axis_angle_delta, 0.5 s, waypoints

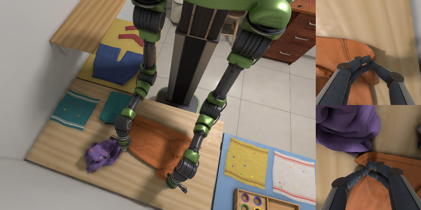R 572 -227 32, 4 -1 -100, -98 -21 -4, 0, tips 0 -6 143, 12 6 144, -12 6 144. L 682 97 62, 4 -1 -100, 88 -47 4, 0, tips 0 8 145, 12 -4 147, -12 -4 147. Base. Camera 685 5 1081, -39 -11 -91, -31 95 1

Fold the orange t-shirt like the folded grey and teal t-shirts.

right position: -1.2 0.2 0.6; rotation: -0.03 -0.95 0.31 5.1; gripper: 0.0; thumb: 0.0 1.5 -0.8; index: 0.0 -1.1 -0.5; middle: 0.0 -1.1 -0.5
left position: -4.3 0.5 2.3; rotation: -0.05 -1.00 0.03 4.6; gripper: 0.0; thumb: 0.0 -2.1 -1.2; index: 0.0 1.8 -0.9; middle: 0.0 1.7 -0.9
base: 0.0 0.0 0.0
